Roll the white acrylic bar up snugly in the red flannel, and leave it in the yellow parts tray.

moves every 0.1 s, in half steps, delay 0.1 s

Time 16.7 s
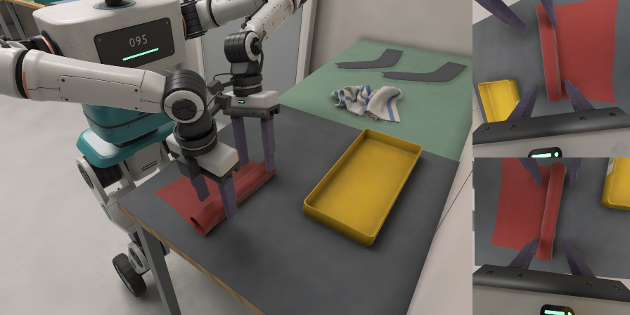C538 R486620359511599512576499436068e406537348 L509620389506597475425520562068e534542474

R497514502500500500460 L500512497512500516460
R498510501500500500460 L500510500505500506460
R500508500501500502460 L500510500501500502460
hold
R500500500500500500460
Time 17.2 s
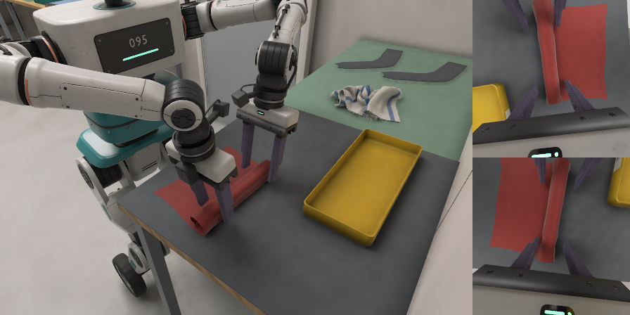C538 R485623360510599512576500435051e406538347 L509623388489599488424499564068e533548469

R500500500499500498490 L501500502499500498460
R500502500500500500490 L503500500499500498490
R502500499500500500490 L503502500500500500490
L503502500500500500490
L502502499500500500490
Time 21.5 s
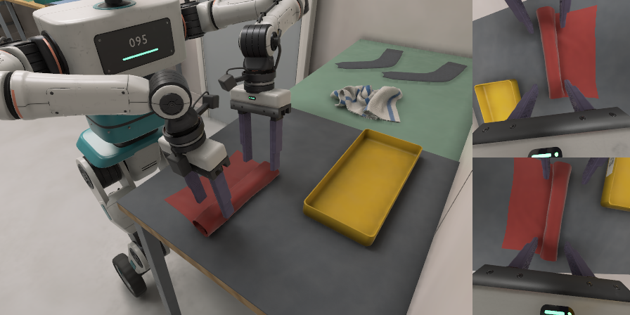C538 R485621360518598504576489436068e399545343 L511616388503597478425516564068e535547473

R502514499507500507460 L517498486511500515500
R499510498501500502460 L513498491
L506500495
R500500500499500498460
R502500499499500498460
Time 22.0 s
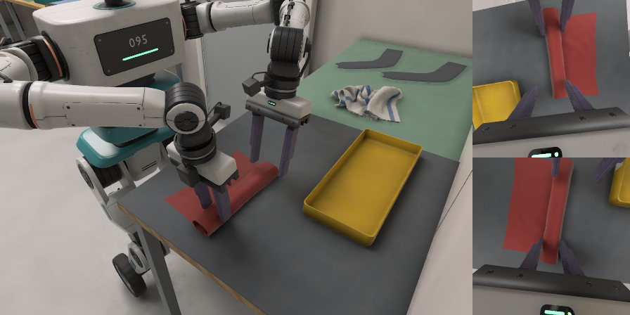C538 R486624360510599512577500436033e405548344 L514616384489599488424500564068e533550467

R502502499500500500490
R502502499500500500490
R500502500500500500490
hold
hold
R504500495486502483500 L513500491
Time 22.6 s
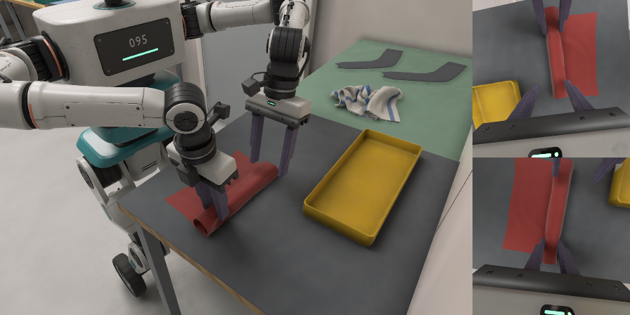C538 R486624360510599512577500436032e405548344 L514616384490599488423500564068e533550467

R504496492470502465500 L525502480
R504496492463500455500 L525506477
R507496493460500452500e446474494 L522508479
R508498494460500452500e460482496 L518510487
R505500496463500455500e471512491 L508514494
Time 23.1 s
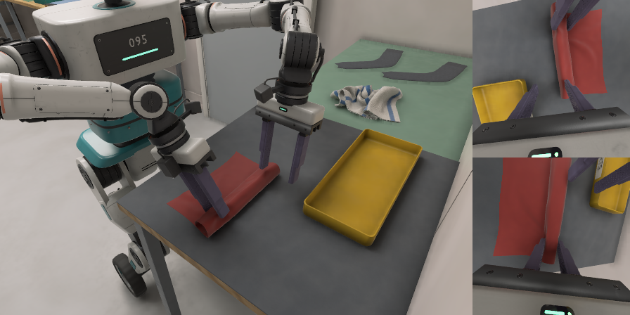C538 R487623358544588483568455443032e392543342 L520617379489599488423500564068e531551463

R503500498465500459500 L500514500
R503498498470500462500 L495508504
R502498499477500468510 L495504504
R503498500486500481505 L497502502
R502498499494502492500
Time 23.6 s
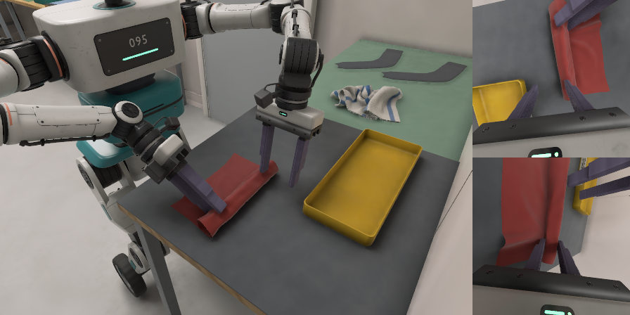C538 R487623359570561462548422460032e387552339 L520619380490599488423500564068e531553463

hold
hold
R500502500
R500500500
R492500506 L495500504
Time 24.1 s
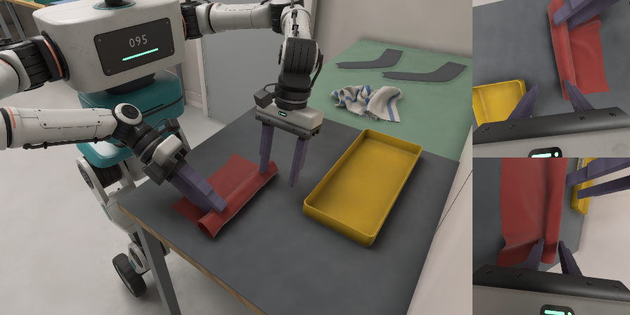C538 R487623358570559461546420461037e388554339 L520619380490599488423500564068e531553463

R484498512 L489500508
R480496517502500503500 L485500513
R478492518506500508531e494478502 L482500516e505490514
R482488513515500521500e493450507 L480498517
R487482507526500533500e489434513 L480494517
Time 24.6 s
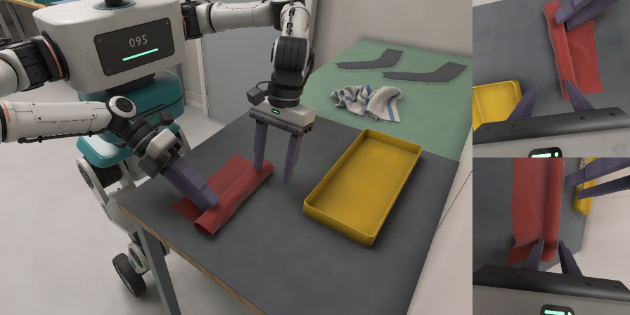C538 R482622362567564463550424458037e386552339 L516619383490599487423500564068e532552465

R498480501534500540500e495454511 L482496516
R509490496537500545500e515492504 L483498514
R516498491538500546500e539524499 L485502513
R513508491541500550500e558532502 L487508512
R510518493543500550500 L487516509
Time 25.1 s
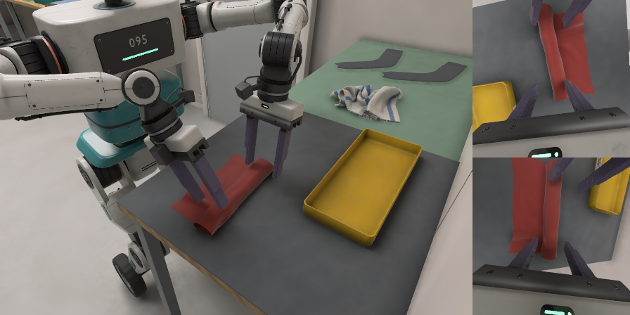C538 R484619361535593490572466439068e389546340 L511619387490599487423500564068e534550469

R509518496535500539500 L490520507
R506514498521500522460 L495516504500500500460
R502512499508500511460 L498512501500500500460
R500510497502500503460 L498510501500500500460
R500508500500500500460
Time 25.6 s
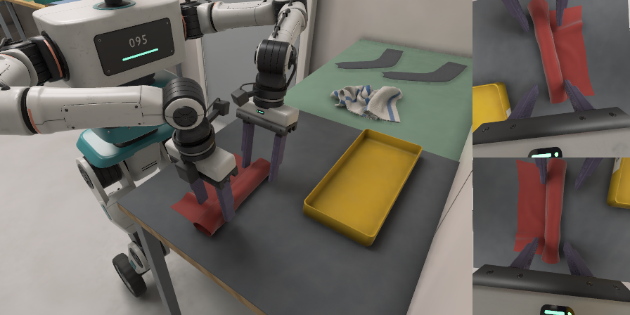C538 R485623360510599512577500436054e404551343 L510623388490599488423500564068e534552470

R499504498499500498460 L500502500
R499502498497500500490 L500500500500500500460
R500502500500500500490 L502502499500500500471
R500502500501500502490 L502502499
hold
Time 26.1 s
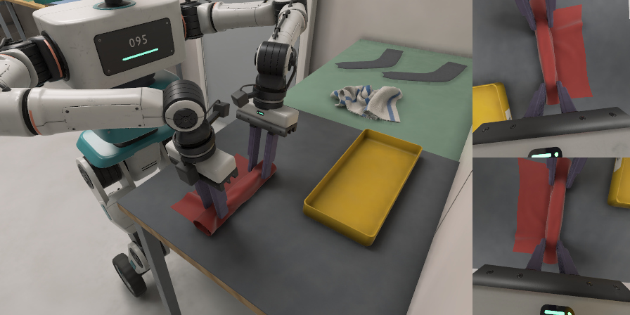C538 R486623360510599512576500436028e404552343 L509623388490599488423500564028e534552470

hold
hold
R500502500500500500500
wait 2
R500500497486500483500 L503500498487500482500
R502498496471500467500 L505498496473500465500
R502498496462500454500 L506496498463500453500
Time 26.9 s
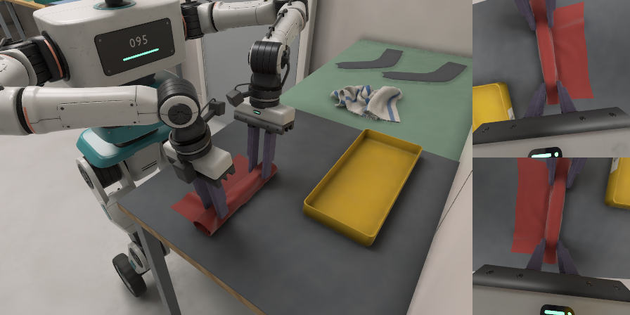C538 R486623359519598504576489436028e402551342 L510623388499598481424512564028e535552471

R504498492458500449500 L507496500460500448500
R503500493459500450500e449500490 L504498499459500450500
R503502493460500455500 L506502498462500454500
R502502496464500460500 L504502499467500457500
R502504496469500463500 L504502499470498462500e490522463
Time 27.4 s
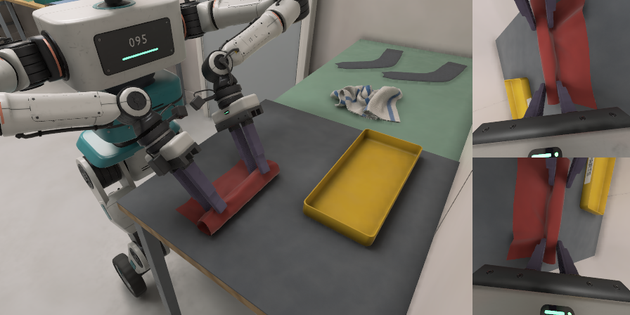C538 R486623359559575470558435451029e387551339 L510623387539575446442565549029e536549475

R502504499476500470500 L503502500477498472500
R500502500484500482500 L500502500487500482500
R499502498491500491510 L500502500493500490510
R500502497498500497505 L500502500498500497506
R502502499500500500500
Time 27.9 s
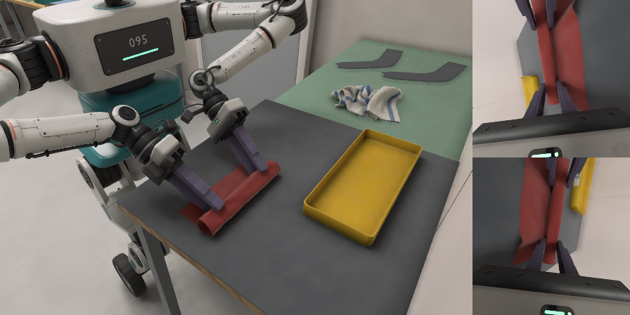C538 R486623359572556460543418463029e385561338 L510623388551556436456582537028e534554468

L502500499
R495500504 L495502504
R487500509e497494500 L487498509
R482496516501500502500 L479496515
R478492518504500505500 L478494518504500502500
